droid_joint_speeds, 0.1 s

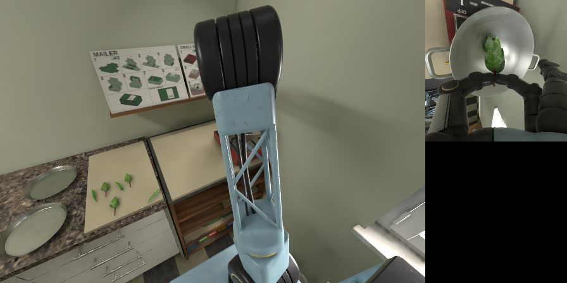R joints -12 18 -40 100 -13 54 66, 630 -334 272, 3 -43 -90, 7 -90 43, 0, tips 0 -14 158, 30 95 176, 0 6 160, -30 94 176. Torso joints 472. Camera 17 164 725, 70 -35 -63, -45 -89 0

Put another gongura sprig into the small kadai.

[0.19, 0.19, 0.04, 0.04, 0.13, -0.25, -0.14, 1.00, 0.000, 0.000, 0.000, 0.000, 0.000, 0.000, 0.000, 0.000, 0.000, 0.000, 0.000, 0.000, 0.000]
